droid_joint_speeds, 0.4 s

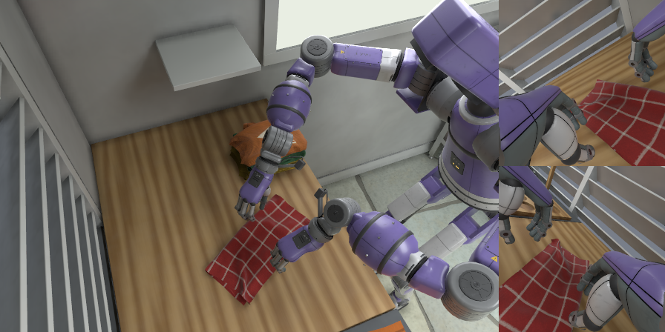R joints 120 42 -110 92 71 -33 35, 609 -118 885, 3 9 -100, 88 47 7, 35, tips 15 22 124, 21 71 125, 4 72 125, -13 72 122. L joints 105 30 -91 100 39 -73 82, 586 43 887, 5 -6 -100, -100 -6 -5, 34, tips 15 -22 124, 21 -71 125, 4 -71 125, -13 -72 121. Torso joints 407. Base. Camera 835 416 1823, -22 -58 -78, -93 36 0

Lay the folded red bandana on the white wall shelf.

[-0.28, -0.26, 0.27, -0.75, 1.22, -0.12, -1.81, 0.64, 0.000, 0.000, 0.000, 0.000, 0.000, 0.000, 0.000, 0.000, 0.000, 0.000, 0.000, 0.000, -0.11, -0.20, -0.02, -0.15, -0.06, 0.00, 0.05, 0.65, 0.000, 0.000, 0.000, 0.000, 0.000, 0.000, 0.000, 0.000, 0.000, 0.000, 0.000, 0.000, 0.000, 0.000, 0.000, 0.000]
